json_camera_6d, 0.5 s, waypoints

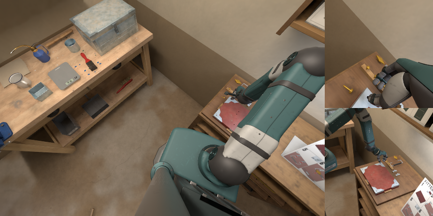R 502 -83 919, 3 33 94, 59 -77 25, 21, tips 15 29 124, 24 65 125, 7 64 125. Camera 907, 0 -36 -93
{"arm": {"position": [0.502, -0.083, 0.919], "rotation": [-0.809, -0.546, 0.216, 0.587, -0.768, 0.255], "gripper": 0.021, "thumb": [0.015, 0.029, 0.124], "index": [0.024, 0.065, 0.125], "middle": [0.007, 0.064, 0.125]}}

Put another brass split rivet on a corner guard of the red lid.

{"arm": {"position": [0.495, -0.074, 0.899], "rotation": [-0.804, -0.555, 0.214, 0.595, -0.751, 0.287], "gripper": 0.021, "thumb": [0.015, 0.028, 0.125], "index": [0.024, 0.065, 0.125], "middle": [0.007, 0.065, 0.125]}}
